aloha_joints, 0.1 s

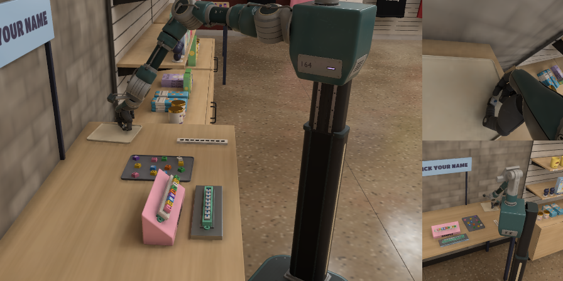R joints 63 97 -119 81 52 -46 126, 188 -715 5, 1 0 -100, -30 -95 0, 11, tips 18 29 107, 17 65 108, 6 44 74, -10 40 66, -21 39 60. Torso joints 775. Base. Camera 1329 456 678, -76 -51 -41, -56 83 2
[1.107, 1.687, -2.077, 1.415, 0.900, -0.806, 2.201, 0.11, 0.018, 0.029, 0.107, 0.017, 0.065, 0.108, 0.006, 0.044, 0.074, -0.010, 0.040, 0.066, -0.021, 0.039, 0.060, 0.775, 0.000, 0.000, 0.000]

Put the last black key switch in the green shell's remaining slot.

[1.108, 1.687, -2.075, 1.416, 0.905, -0.813, 2.204, 0.04, 0.018, 0.034, 0.107, 0.018, 0.060, 0.108, 0.006, 0.044, 0.073, -0.010, 0.040, 0.066, -0.021, 0.039, 0.060, 0.775, 0.000, 0.000, 0.000]
